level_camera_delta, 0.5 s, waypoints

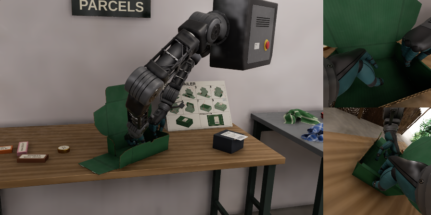R -10 543 1517, -2 100 10, -69 6 -72, 0, tips 16 36 124, 17 54 123, 7 45 61, -10 43 55. L -88 563 1438, 37 83 42, 75 0 -66, 23, tips 15 -21 125, 15 -73 125, 6 -44 74, -10 -40 66. Base. Camera 597, 1 25 97, 100 -3 0

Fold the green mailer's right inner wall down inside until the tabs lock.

R504523502500500499501t501510497i500495499m500500502r500500500 L500500499500500500501t500500500i500500500m500500499r500500500 B500500500
